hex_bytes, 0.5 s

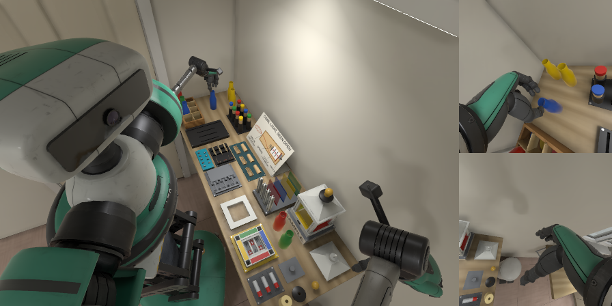R 326 509 104, 0 100 0, 100 0 -3, 96, tips 15 -12 123, 21 106 124, 4 106 125, -13 107 122, -28 104 102. L -88 745 1057, 1 100 2, -37 2 -93, 32, tips 15 -24 124, 24 -70 125, 6 -70 126, -10 -40 66, -22 -40 59. Base. Camera 894, 1 78 62, 100 -1 0

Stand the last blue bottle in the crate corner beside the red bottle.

80080080080080080000080080080080080080080080080080080080080080080080481D802800800800AB7800800800800800800800800800800800800800800800800800800
